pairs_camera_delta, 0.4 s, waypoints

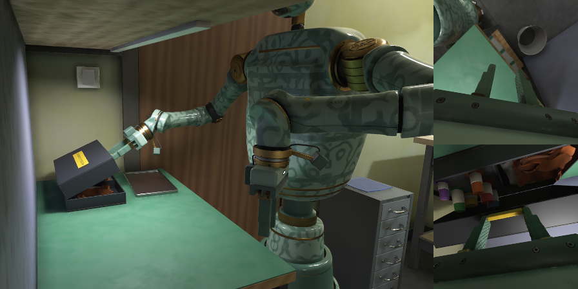R -369 36 1185, -76 58 -28, 47 18 -87, 58. L 96 153 636, -4 98 19, -38 16 -91, 36. Base. Camera 404, 3 -98 -19

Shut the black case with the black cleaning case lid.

R: position x=+14 y=+59 z=+22 rotation rx=+0.9 ry=+0.9 rz=-2.2 grip=-2 | L: position x=-1 y=+0 z=+0 rotation rx=+0.0 ry=+0.0 rz=-0.1 | base forward=+0 left=+0 turn_left=+0.0
